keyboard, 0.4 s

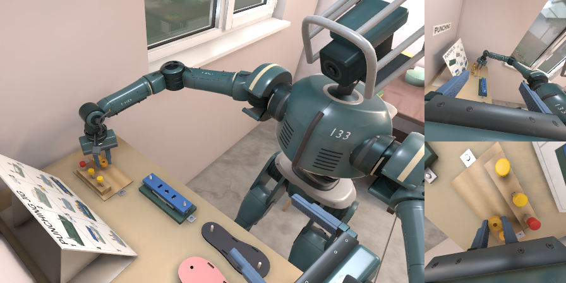R -324 740 693, 1 100 0, -87 0 -50, 27. L 113 338 208, -57 18 80, 76 -27 60, 110. Base. Camera 782, 6 66 75, 100 -9 0

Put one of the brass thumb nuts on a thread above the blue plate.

R> d11 r45 s5 q23 x27
